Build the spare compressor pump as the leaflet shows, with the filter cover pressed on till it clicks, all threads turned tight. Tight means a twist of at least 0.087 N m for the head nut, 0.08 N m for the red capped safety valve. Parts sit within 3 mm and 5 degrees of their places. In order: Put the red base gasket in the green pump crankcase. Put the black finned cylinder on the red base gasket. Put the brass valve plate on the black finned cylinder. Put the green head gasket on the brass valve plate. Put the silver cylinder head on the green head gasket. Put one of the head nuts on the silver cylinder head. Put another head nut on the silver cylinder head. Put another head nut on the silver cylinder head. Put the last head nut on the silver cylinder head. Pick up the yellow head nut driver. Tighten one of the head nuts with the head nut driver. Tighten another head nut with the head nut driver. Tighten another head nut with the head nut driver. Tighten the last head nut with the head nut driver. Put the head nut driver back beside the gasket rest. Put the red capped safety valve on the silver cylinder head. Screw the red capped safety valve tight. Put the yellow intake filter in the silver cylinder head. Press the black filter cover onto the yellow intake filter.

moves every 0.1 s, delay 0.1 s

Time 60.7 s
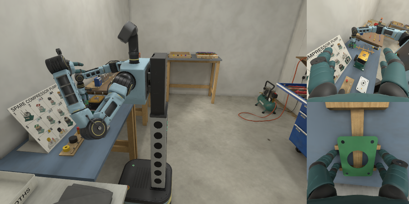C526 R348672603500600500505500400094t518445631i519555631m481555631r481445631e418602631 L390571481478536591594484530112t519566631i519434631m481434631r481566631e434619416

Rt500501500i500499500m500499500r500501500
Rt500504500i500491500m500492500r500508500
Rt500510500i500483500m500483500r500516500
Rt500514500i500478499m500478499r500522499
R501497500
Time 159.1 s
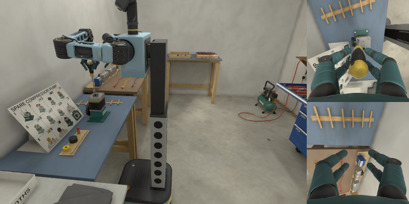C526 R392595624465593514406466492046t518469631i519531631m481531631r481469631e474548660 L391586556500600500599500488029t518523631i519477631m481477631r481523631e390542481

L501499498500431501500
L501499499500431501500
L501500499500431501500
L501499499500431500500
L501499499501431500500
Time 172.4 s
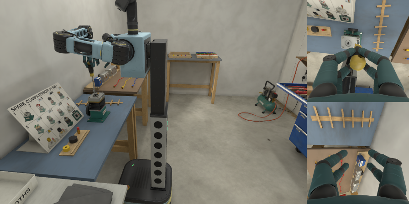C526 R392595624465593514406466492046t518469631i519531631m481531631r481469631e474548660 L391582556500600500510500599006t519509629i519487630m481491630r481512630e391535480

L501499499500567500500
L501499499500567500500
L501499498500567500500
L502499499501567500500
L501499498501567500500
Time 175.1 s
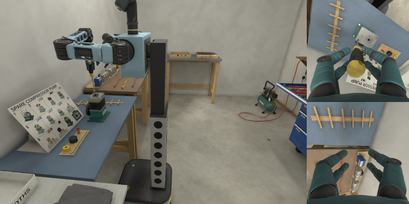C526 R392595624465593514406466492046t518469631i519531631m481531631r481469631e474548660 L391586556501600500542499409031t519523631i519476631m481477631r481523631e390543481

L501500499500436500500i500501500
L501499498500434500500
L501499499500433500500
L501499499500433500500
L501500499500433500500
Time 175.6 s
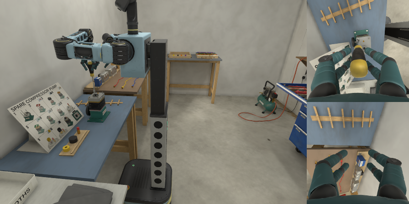C526 R392595624465593514406466492046t518469631i519531631m481531631r481469631e474548660 L391586556500600500599500483029t519523631i519477631m481477631r481523631e390543480

L502500498500433500500
L502500498500433500500
L501499499500433500500
L501499499500434500500e501492500
L501499499500434500500
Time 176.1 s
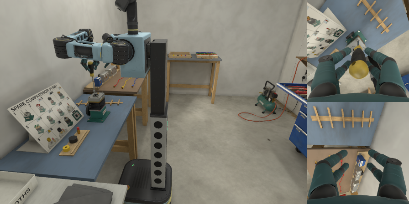C526 R392595624465593514406466492046t518469631i519531631m481531631r481469631e474548660 L391586556500600500571500570029t519523631i519477631m481477631r481523631e390541480

L501499498500433500500
L501499498500433500500
L501500498500433500500
L501500499500433500500
L501500499500433500500
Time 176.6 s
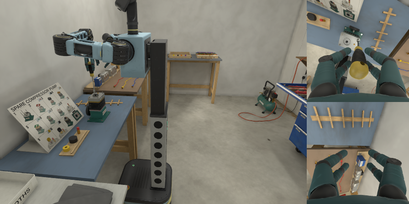C526 R392595624465593514406466492046t518469631i519531631m481531631r481469631e474548660 L391586556500600500466500594029t519523631i519477631m481477631r481523631e390538480

L501499499500434500500
L501498499500434500500
L501496499500433500500
L501493499500433500500
L501491498500433500500
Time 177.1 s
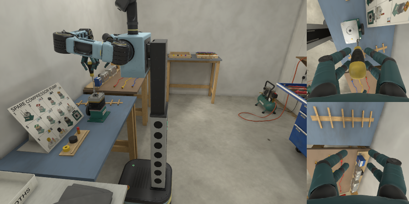C526 R392595624465593514406466492046t518469631i519531631m481531631r481469631e474548660 L391586556500600500402500518029t519523631i519477631m481477631r481523631e391535480

L501491498500433499500
L501491498500433500500
L501492499500434500500
L501493499500438500500
L502496499500457500500
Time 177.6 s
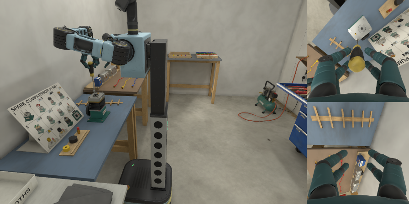C526 R392595624465593514406466492046t518469631i519531631m481531631r481469631e474548660 L391582556500600500435500424029t519523631i519477631m481477631r481523631e392530480

L501498498500478500500
hold
hold
hold
Lt500495500i500505500m500506500r500496500
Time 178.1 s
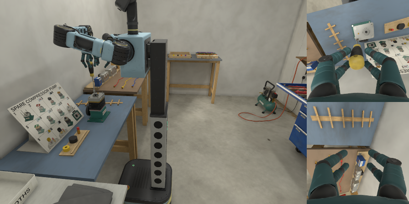C526 R392595624465593514406466492046t518469631i519531631m481531631r481469631e474548660 L391581556500600500468500405029t519523631i519477631m481477631r481523631e393528480

hold
Lt500495500i500505500m500506500r500496500
Lt500495500i500505500m500506500r500496500
Lt500495500i500505500m500506500r500496500
Lt500495500i500505500m500506500r500496500
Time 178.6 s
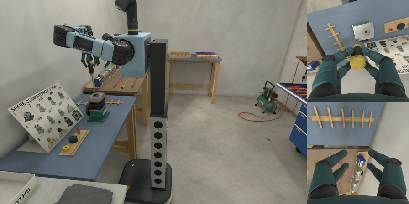C526 R392595624465593514406466492046t518469631i519531631m481531631r481469631e474548660 L391581556500600500468500405016t519516631i519484631m481485631r481517631e393528480

Lt500501500i500505500m500501499r500496500
Lt500501500i500505500m500500499r500496500
L501500499501506500500r500496501
L501500499501515500500t500499499i500501499m500502499r500501500
L501500499500526500500t500495498i500505497m500507498r500496498
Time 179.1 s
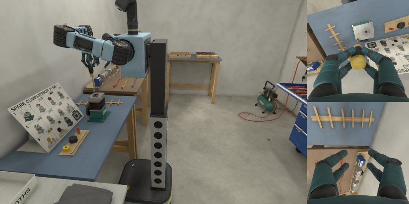C526 R392595624465593514406466492046t518469631i519531631m481531631r481469631e474548660 L391581556500600500464500407011t519516631i519488632m481486631r481513631e393528479

L501500499500537500500t500492497i500510495m500512496r500491496
L501499499500549500500t500491497i500513495m500513495r500488495
L502499499500559500500i500511496
L502499498500565500500m500510496r500491496
L502499498500567500500
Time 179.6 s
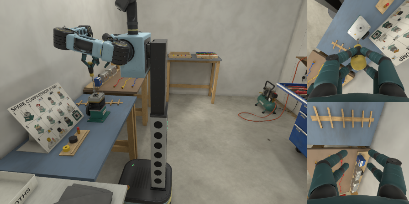C526 R392595624465593514406466492046t518469631i519531631m481531631r481469631e474548660 L391582556501600500413500451005t519513630i519491630m481490630r481510630e392531480

L501499499501567501500
L501499499500567501500
L501499499500567501500
L501499499500567500500
L501499498500567500500
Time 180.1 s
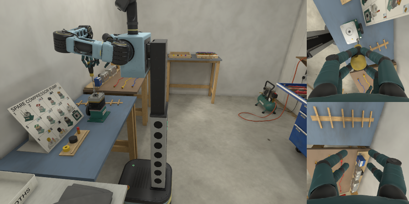C526 R392595624465593514406466492046t518469631i519531631m481531631r481469631e474548660 L391582556500600500414500551005t520513630i519491630m481490630r481510630e391535480

L501499498500568500500
L501499498501568500500
L502499499500567500500
L502499499500567500500
L502499499500567500500
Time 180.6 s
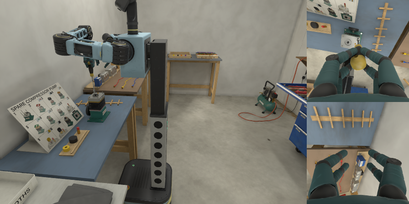C526 R392595623465593514406466492046t518469631i519531631m481531631r481469631e474548660 L391581556500600500502500600005t520513630i519491630m481489630r481510630e390538480

L501499498501567500500
L501499498501567500500
L501499498501567500500
L501499499500568500500
L501499499500568500500
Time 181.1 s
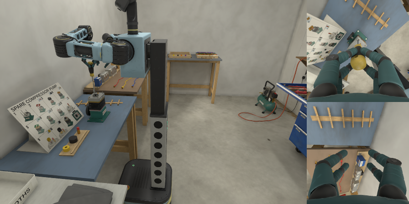C526 R392595624465593514406466492046t518469631i519531631m481531631r481469631e474548660 L391582556500600500587500549005t520513630i519491630m481490630r481510630e390540481

L501499499500567501500
L501499498500567500500
L501499498500567500500e501492499
L501499498500567500500
L501499498500567500500
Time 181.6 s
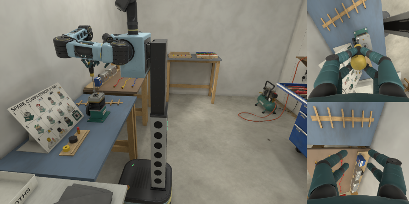C526 R392595624465593514406466492046t518469631i519531631m481531631r481469631e474548660 L391582556500600500586500448005t520513630i519491630m481490630r481510630e390541481

L501499499500567500500
L501499499500564500500
L501499499500544500500
L501499498500522500500
hold
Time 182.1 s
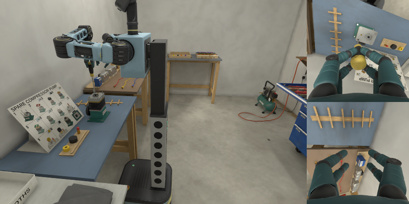C526 R392595624465593514406466492046t518469631i519531631m481531631r481469631e474548660 L391582556500600500517500401005t520513630i519491630m481490630r481510630e390541481

Lt499496499i501505498m501506498r501495498
Li501505498r501495498
Lt499497499i501504498m501505498r501496498
Lt500498499i500502499m500502499r500499499
L501500499t500501500i500499500m500499500r500501500
L501502499t500503500i500497500m500497500r500503500
L502505499500498500500t500505500i500495500m500495500r500505500
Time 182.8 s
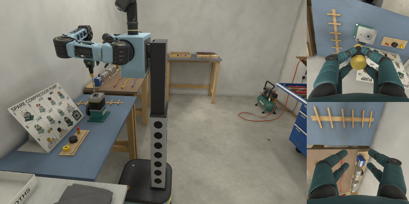C526 R392595624465593514406466492046t518469631i519531631m481531631r481469631e474548660 L391582556500600500511500401008t519514631i519490630m481488631r481511630e390541481

L501508499500493500500t500510500i500487500m500489500r500511500
L501510498500485500500t499509500i500486500m500488500r500512501
L501509498500474500500t499503500i500491500m500493500r500507501
L502508499500463500500i500497500m500498500
L502505499500451500500
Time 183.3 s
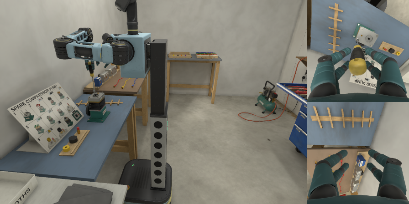C526 R392595624465593514406466492046t518469631i519531631m481531631r481469631e474548660 L391585556500600500533500406031t519524631i519476630m481477631r481523631e390542481

L501502499500441501500
L501500498500435501500
L501500498501433500500
L501500499501433500500
L501499499500433500500
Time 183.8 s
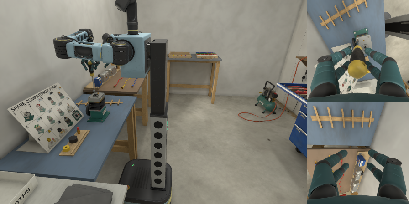C526 R392595624465593514406466492046t518469631i519531631m481531631r481469631e474548660 L391586556500600500596500471030t518523631i519477630m481477631r481523631e390542480

L501499499500433500500e501491501
L501499499500433500500
L501499498500433500500
L501499498500433500500
L501500498500433500500
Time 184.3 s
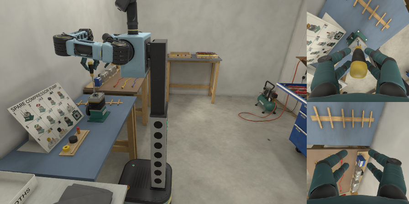C526 R392595624465593514406466492046t518469631i519531631m481531631r481469631e474548660 L391586556500600500573500568030t518523631i519477630m481477631r481523631e390539480

L501500499500433500500
L501499499500433500500
L501499499500433500500
L501500498500433500500
L501500498500433500500
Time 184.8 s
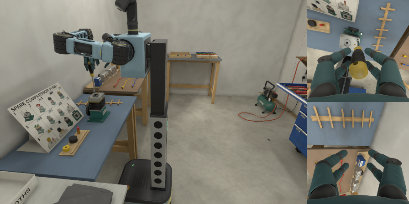C526 R392595624465593514406466492046t518469631i519531631m481531631r481469631e474548660 L391586556500600500477500597030t518523631i519477630m481477631r481523631e391536480

L501499499500433500500
L501499499500432500500
L501498499500432500500
L501496499500433500500
L501493498500433500500
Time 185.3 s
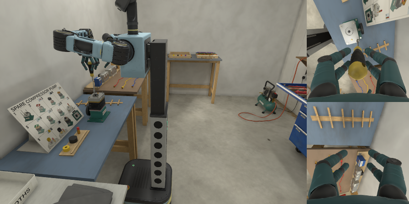C526 R392595624465593514406466492046t518469631i519531631m481531631r481469631e474548660 L391586556500600500404500529030t518523631i519477630m481477631r481523631e391533479

L502492498500433500500
L501490498500433500500
L501490499500433499500
L501492499500433499500
L501494499500437500500
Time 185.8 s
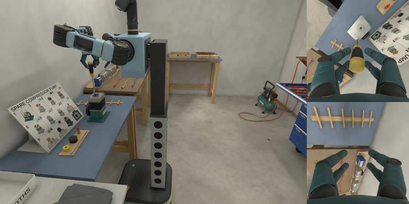C526 R392595624465593514406466492046t518469631i519531631m481531631r481469631e474548660 L391582556500600500427500431030t518523631i519477630m481477631r481523631e393528479

L501497499500456500500
L501498499500478500500
hold
hold
hold
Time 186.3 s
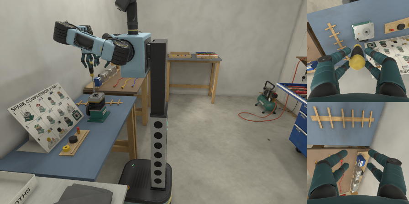C526 R392595624465593514406466492046t518469631i519531631m481531631r481469631e474548660 L391581556500600500469500405030t518523631i519477630m481477631r481523631e394525480

Lt500496500i500504500m500504500r500495500
hold
Lt500496500m500504500r500495500
Lt500496500i500504500m500504500r500495500
Lt500496500m500504500r500495500
Lt500496500i500503500m500504500r500495500
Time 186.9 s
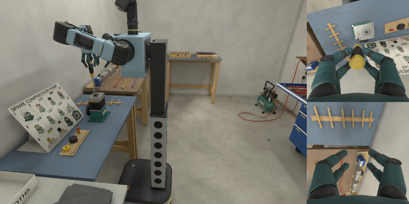C526 R392595624465593514406466492046t518469631i519531631m481531631r481469631e474548660 L391581556500600500469500405019t518517631i519482630m481482631r481517631e394525480

Lt500496500i500503500m500504500r500495500
Lt500496500i500503500m500504500r500495500
L501499498500507500500t500496500i500503500m500501500
L501499498500515500500t500502500i500503501m500499500
L501500498500528500500i500503501
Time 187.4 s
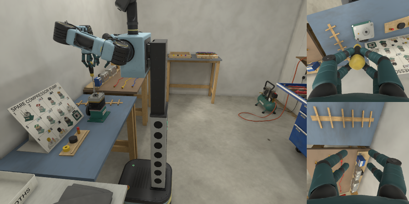C526 R392595624465593514406466492046t518469631i519531631m481531631r481469631e474548660 L391581556500600500464500407010t519512631i519485631m481485631r481510631e394525480

L501500499501539500500t500497499i500503499m500505498r500496498
L501500499501552500500t500490497i500511495m500514495r500487494
L501499499500561501500t500485494i500518491m500521491r500480490
L501499498500567501500t500486494i500520490m500521490r500479489
L502499499500570501500
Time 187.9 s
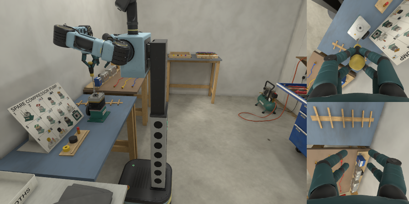C526 R392595624465593514406466492046t518469631i519531631m481531631r481469631e474548660 L391581556500600500411500454005t519510630i519488630m481488630r481507630e393528479

L502499499500570500500r500481490
L502499499500571500500
L501499498500570500500
L501499498500570500500
L501499498500570500500
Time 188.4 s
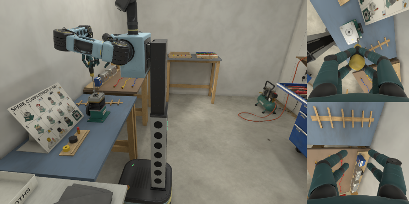C526 R392595624465593514406466492046t518469631i519531631m481531631r481469631e474548660 L391581556500600500418500558005t519509630i519488630m481488630r481507630e391533480

L501499499500571501500
L501499499501571501500
L501499498501570500500
L501499498500570500500
L501499498500566500500
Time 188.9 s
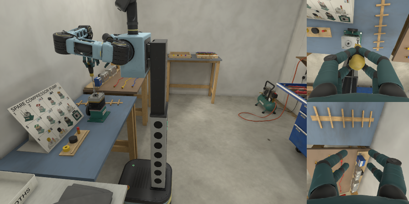C526 R392595624465593514406466492046t518469631i519531631m481531631r481469631e474548660 L391581556500600500514500599005t519509630i519488630m481489630r481507630e391536480

L502499499500547501500
hold
hold
L501499498500502500500i500521489r500480488
hold
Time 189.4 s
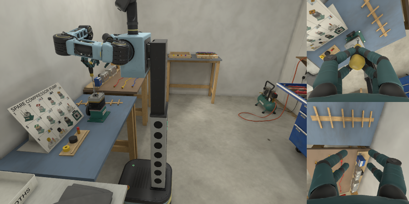C526 R392595624465593514406466492046t518469631i519531631m481531631r481469631e474548660 L391581556500600500561500579004t520508630i519487630m481490630r481508630e390538480

hold
L501499499500494500500
L501499499500488500500
L501499499500489500500
L501498498
